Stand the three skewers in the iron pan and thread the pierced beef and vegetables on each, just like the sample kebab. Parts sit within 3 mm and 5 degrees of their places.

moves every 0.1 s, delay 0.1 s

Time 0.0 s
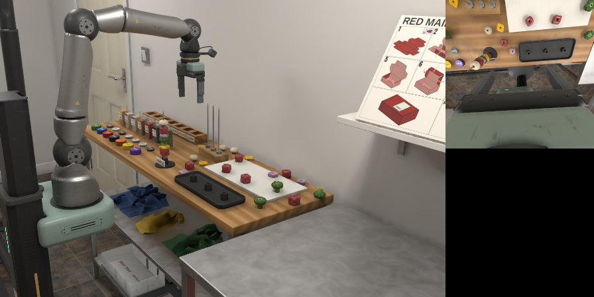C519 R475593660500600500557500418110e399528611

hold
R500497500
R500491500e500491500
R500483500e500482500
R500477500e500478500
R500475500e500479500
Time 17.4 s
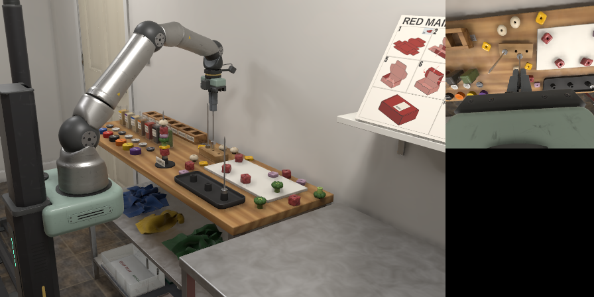C519 R494615708500600500557500418004e443536636

R498499441
R498499440
R498499440
R498499440
R498499440
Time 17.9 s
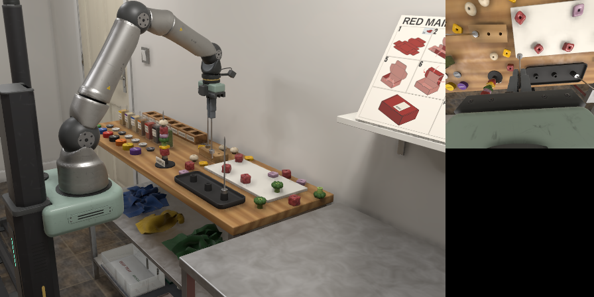C519 R492615677500600500557500418004e435521616

R498499440
R498500441
R498500441
R498500446
R499500454
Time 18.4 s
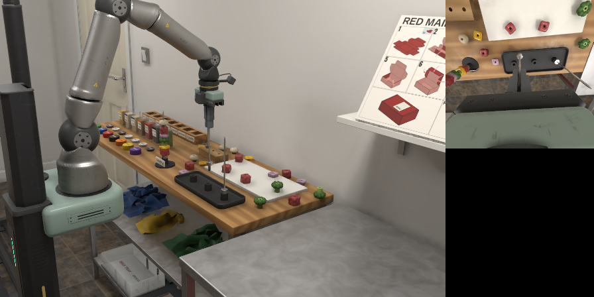C519 R491614644500600500557500418004e423513600

R499500466
R500500479
R500499490
R500500495
R500500498
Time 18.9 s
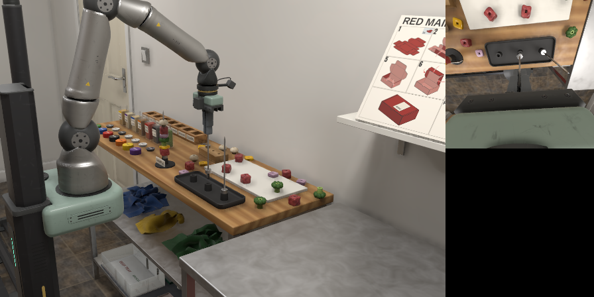C519 R490614627500600500557500418004e418511595

hold
hold
hold
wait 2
R500505500
R500510500
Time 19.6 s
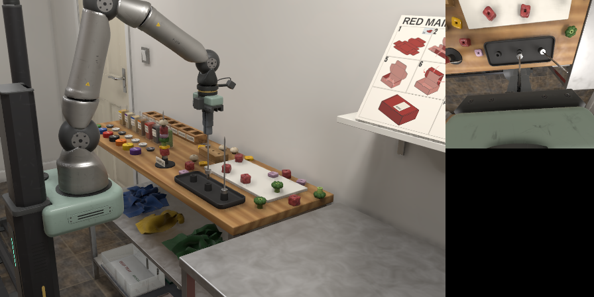C519 R490615627500600500557500418004e418511595

R500511500
R500509500
R500509500
R500510500
R500509500
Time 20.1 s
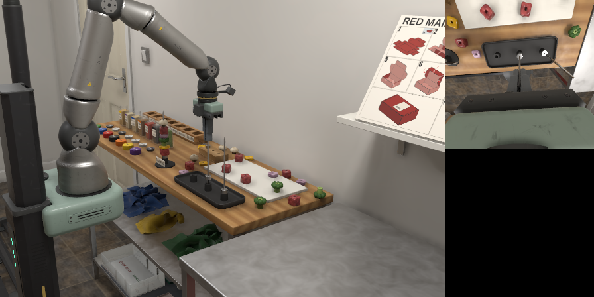C519 R490621627500600500557500418004e421512596

R500508500
R500506500
R500503500
R500501500
hold
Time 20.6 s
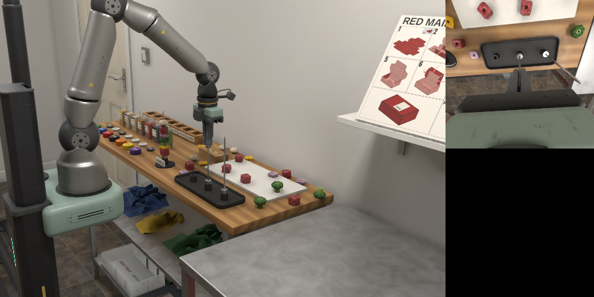C519 R490624627500600500557500418004e423513597

hold
R500500500
R500500500500500500522
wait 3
R500499500
R500493500
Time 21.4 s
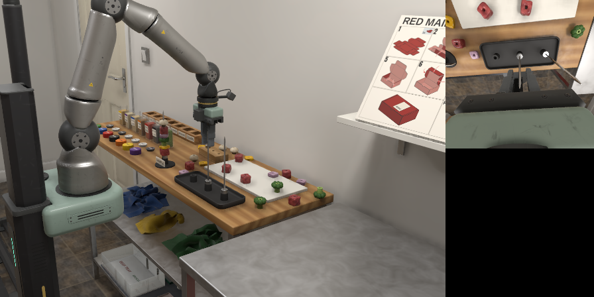C519 R490624627500600500557500418026e423513597

R500483500
R500468501
R500456502
R500449508
R500448516
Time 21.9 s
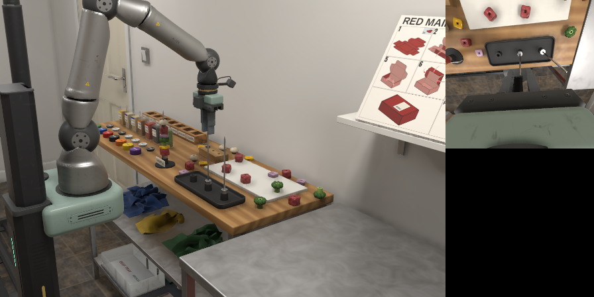C519 R490611627500600500557500418026e416511595

R499457528
R499469539
R499481549
R499489556
R498495559
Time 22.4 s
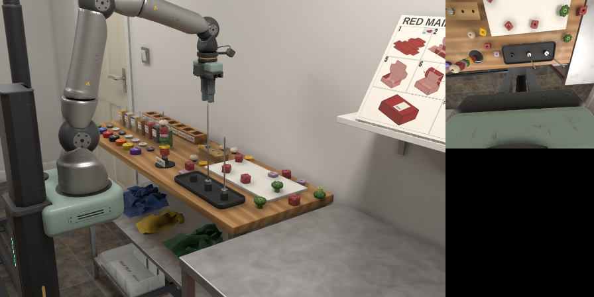C519 R490590645500600500557500418026e416511597

R498498560
R498500560
R498502560
R498505559
R498508559
